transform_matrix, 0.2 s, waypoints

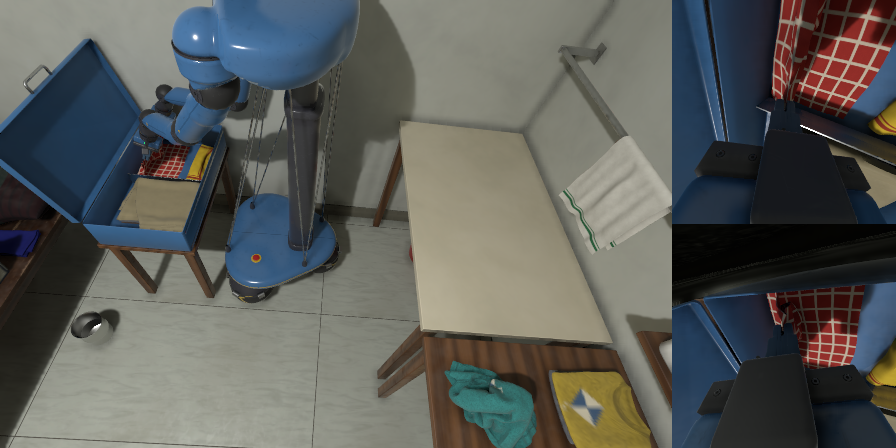R 561 -299 120, 39 0 -92, -92 2 -39, 3. L 566 -131 122, 39 -2 -92, -92 2 -39, 2. Base. Camera -172 939 1215, -7 -58 -81, -99 -2 10
right matrix: -0.023 -0.922 0.387 0.561 -1.000 0.023 -0.004 -0.299 -0.005 -0.387 -0.922 0.120; gripper: 0.003
left matrix: -0.025 -0.921 0.388 0.566 -1.000 0.020 -0.016 -0.131 0.007 -0.389 -0.921 0.122; gripper: 0.002
base: 0.000 0.000 0.000

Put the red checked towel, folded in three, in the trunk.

right matrix: -0.023 -0.911 0.411 0.549 -1.000 0.022 -0.007 -0.299 -0.003 -0.411 -0.912 0.111; gripper: 0.005
left matrix: -0.024 -0.912 0.409 0.554 -1.000 0.023 -0.008 -0.131 -0.002 -0.409 -0.913 0.112; gripper: 0.000
